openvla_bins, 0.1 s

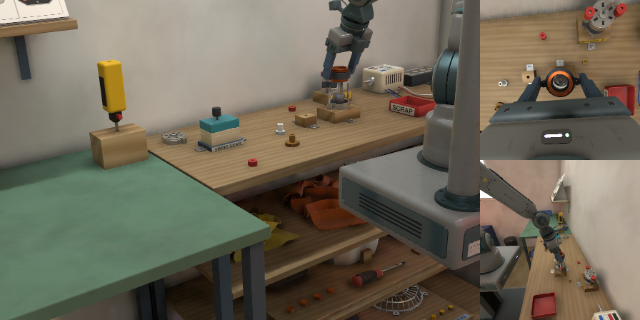R 258 -231 1508, -17 77 62, 83 -23 51, 77. Camera 1252, -4 -93 -35

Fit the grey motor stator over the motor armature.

128 130 128 128 128 128 155
